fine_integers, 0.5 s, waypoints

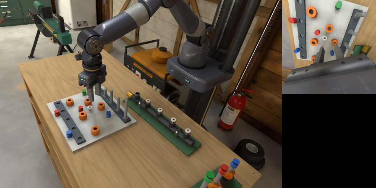R 671 15 91, -1 0 -100, -88 -48 1, 34. Base. Camera 928 588 577, -53 -60 -60, -79 60 10
67059,1498,9106,26932,-16044,-167,3368,0,0,0

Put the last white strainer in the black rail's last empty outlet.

69069,307,5345,26123,-17321,-49,3368,1,5,0
